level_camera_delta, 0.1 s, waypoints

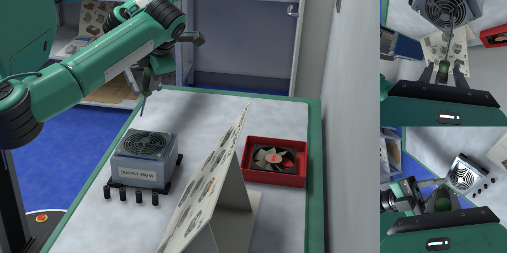R -98 510 1069, -21 88 43, 40 48 -78, 29. L -109 538 1084, 39 53 -75, 89 1 46, 50. Base. Camera 795, 0 52 86, 100 0 0

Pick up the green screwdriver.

R500500500500500500471 L500500500501499500500 B500500500
